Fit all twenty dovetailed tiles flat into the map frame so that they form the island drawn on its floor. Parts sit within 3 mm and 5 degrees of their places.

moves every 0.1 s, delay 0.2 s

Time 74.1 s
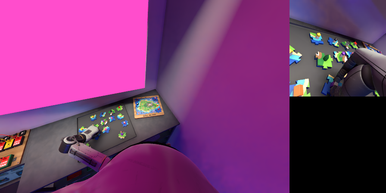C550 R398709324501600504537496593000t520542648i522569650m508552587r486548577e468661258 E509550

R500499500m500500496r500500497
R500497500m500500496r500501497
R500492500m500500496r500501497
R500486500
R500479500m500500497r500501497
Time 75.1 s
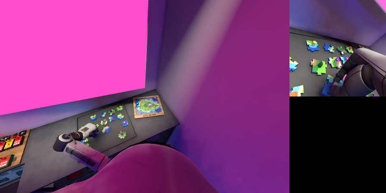C550 R398696324501600504537496593000t520542648i522569650m508553577r486550568e466661259 E509550

hold
hold
R503500502
R508499504500499500500
R520499510500498500500
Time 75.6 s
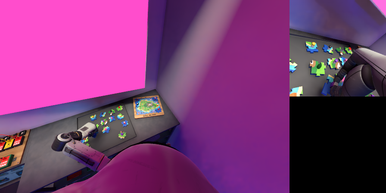C550 R398696324501600504537496593000t520542648i522569650m508554576r486552567e467661259 E509550

R533499516500497500500
R546500522500496500500
R555500527500495500500
R559500529501494500500
R558500529501494500500
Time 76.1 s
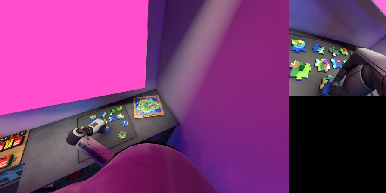C550 R415695332501600503531497595000t520542648i522569650m508554576r486552567e477664258 E509550

R557500528501494500500
R556500528501495499500
R554500527501495499500
R552500526501495500500
R551500525501495499500
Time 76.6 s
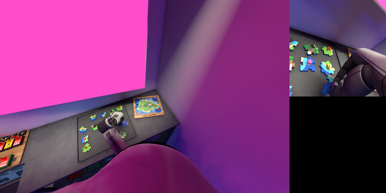C550 R450695349500600504519496598000t520542648i522569650m508554576r486552567e496667251 E509550

R551500526501496499500
R551501526501496499500
R551500526500495500500
R551500526500495500500
R553500527501495499500t502511497
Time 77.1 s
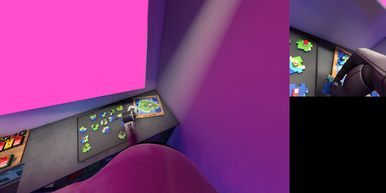C550 R476695361500600504511496599000t520542648i522569650m508554576r486552567e499668250 E509550

R555500528501495499500
R557500528501495499500
R556500528501495499500
R550500525500495500500
R541501520500496500500
